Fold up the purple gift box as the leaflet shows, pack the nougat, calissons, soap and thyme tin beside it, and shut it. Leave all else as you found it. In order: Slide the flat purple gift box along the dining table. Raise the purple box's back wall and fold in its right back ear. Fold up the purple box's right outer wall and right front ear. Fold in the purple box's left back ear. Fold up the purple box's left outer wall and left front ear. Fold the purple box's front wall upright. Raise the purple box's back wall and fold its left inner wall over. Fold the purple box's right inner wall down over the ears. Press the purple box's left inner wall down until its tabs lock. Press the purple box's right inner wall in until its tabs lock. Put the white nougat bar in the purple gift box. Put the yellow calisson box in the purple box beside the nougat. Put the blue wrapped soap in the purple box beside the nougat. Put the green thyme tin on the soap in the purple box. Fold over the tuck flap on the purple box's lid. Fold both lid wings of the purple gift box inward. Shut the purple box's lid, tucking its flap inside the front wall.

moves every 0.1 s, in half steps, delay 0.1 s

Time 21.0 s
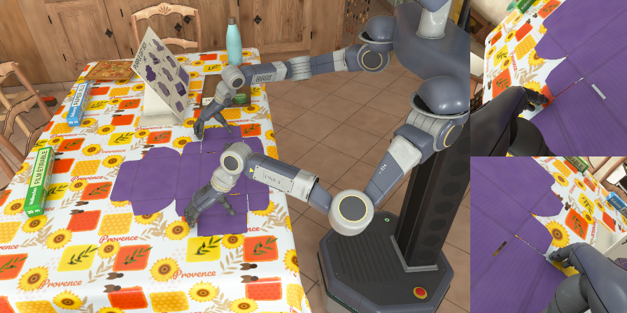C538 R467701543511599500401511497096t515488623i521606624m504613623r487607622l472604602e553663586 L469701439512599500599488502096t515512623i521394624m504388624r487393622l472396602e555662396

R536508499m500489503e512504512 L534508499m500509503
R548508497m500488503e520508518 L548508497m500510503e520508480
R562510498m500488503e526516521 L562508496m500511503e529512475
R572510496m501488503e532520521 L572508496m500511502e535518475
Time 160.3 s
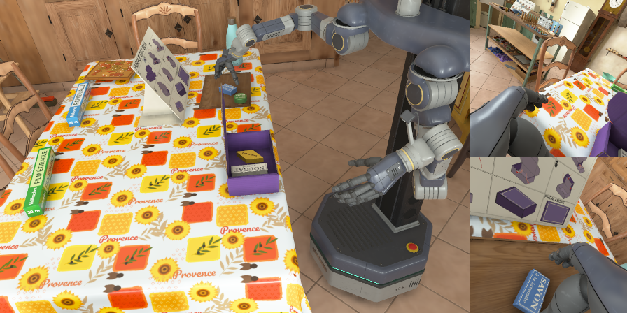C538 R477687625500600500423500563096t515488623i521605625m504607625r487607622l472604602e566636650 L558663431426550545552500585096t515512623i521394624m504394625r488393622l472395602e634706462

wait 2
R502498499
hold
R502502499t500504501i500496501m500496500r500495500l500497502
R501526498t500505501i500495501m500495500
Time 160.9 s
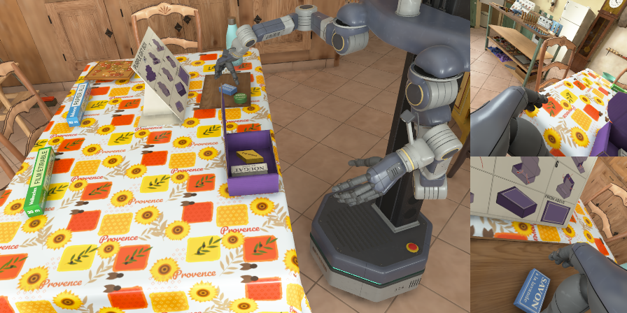C538 R477687625500600500423500563096t515489623i521603625m504606625r487606622l472604603e566636650 L558663431426550545552500585096t515512623i521394624m504394625r488393622l472395602e634706462

R501552498t500505501i500496500m500495500l500497502
R500552500t500507500i500501499m500495500r500496500l500496502
R502536501t500506500m500495500r500496500e499516498
R502518499t500505500i500504498m500495500r500496500l500497501e500502500
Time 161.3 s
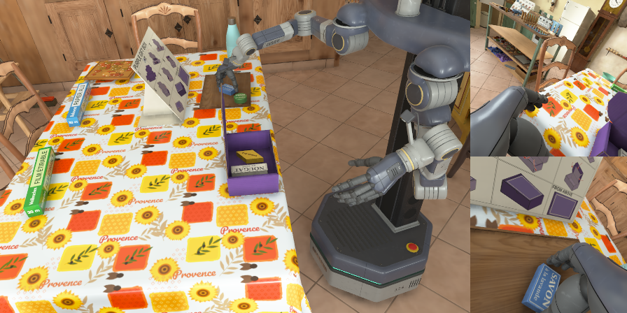C538 R477698625500600500422500563084t515497624i521595627m504599625r487600622l472599605e565642649 L558663431426550545552500585096t515512623i521394624m504394625r488393622l472395602e634706462

Rt500506500i500504498m500495500r500496500
Rt500506500i500506498m500495500r500496500
Rt500506500i500508498m500495500r500496500l500493503
R502498501t500506500i500508498m500495500r500496500l500485504
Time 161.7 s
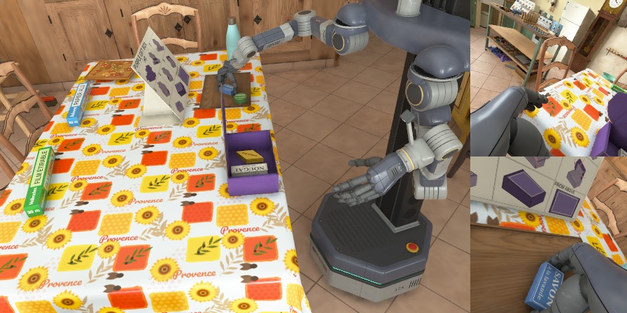C538 R477698625500600500423500563076t515504624i521598627m504592625r488595622l472595606e565642649 L558663431426550545552500585096t515512623i521394624m504394625r488393622l472395602e634706462

Rt500506500m500495500r500496500
Rt500505500m500495500r500496500
Rt500502500m500499500r500499500l500506499
Rt500506500i500497501m500499500r500501500l500511498
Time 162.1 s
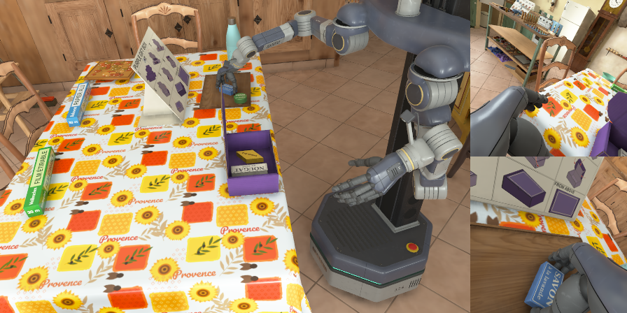C538 R477698625500600500423500563074t515507624i521603625m504589625r488590622l472584609e565642649 L558663431426550545552500585096t515512623i521394624m504394625r488393622l472395602e634706462

Rt500511500i500495502m500497500
Rt500511500i500495502
Rt500510500i500496501m500494500r500499500l501499500
R502494499m500492499r500498500
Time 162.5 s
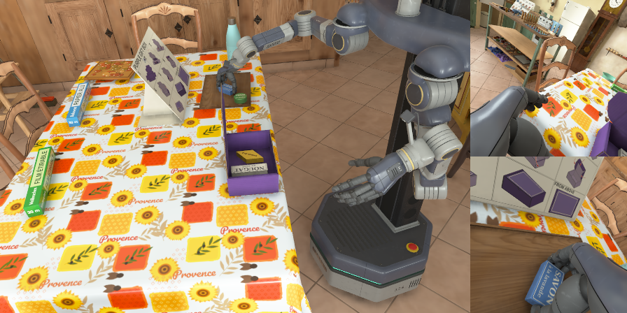C538 R477698625500600500423500563068t516511625i521597627m504591625r488592622l472593608e565642649 L558663431426550545552500585096t515512623i521394624m504394625r488393622l472395602e634706462

R502480499t499509499i500499500m501491499
R501460496i500501500
R503432484500498500500
R508410467500496500500e486450498
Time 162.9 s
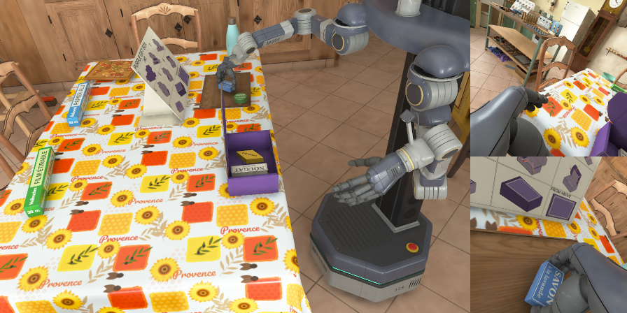C538 R477690624500600500422500563068t516510624i521596627m504590625r487591622l473592608e565638650 L558663431426550545552500585096t515512623i521394624m504394625r488393622l472395602e634706462

R521400438500492500500e483442493
R534404410500488500500e480446490
R542438396500486500500
R546476391500482500500
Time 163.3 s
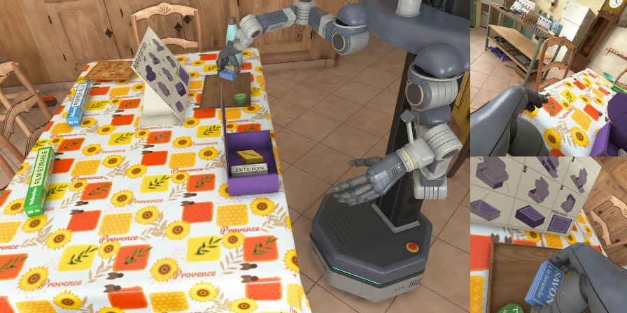C538 R483671606499600500417499556068t516510624i521597627m504590625r487591622l473592608e561627647 L558663430426550545552500585096t515512623i521394624m504394625r488393622l472395602e634706462

R550494386501480498500e460492479
R554498379501480498500e447484467
R556500373500480500500e436486455
R555500368498478499500e426490440
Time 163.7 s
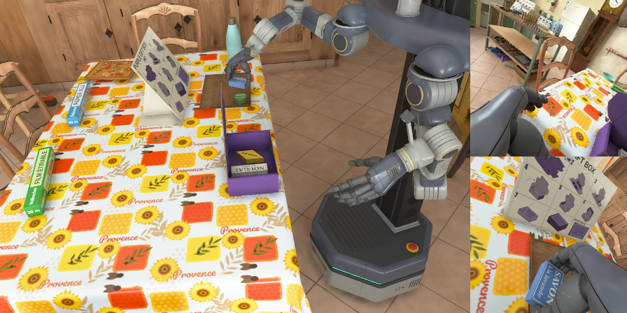C538 R493671583500600501411499545068t516510624i521597627m504590625r487591622l473592608e553625643 L558663431426550545552500585096t515512623i521394624m504394625r488393622l472395602e634706462

R549498367498478499500e419492425
R541498368500480500500e416492407
R528500368500480500500e422492394
R516500367499480498500e432494387
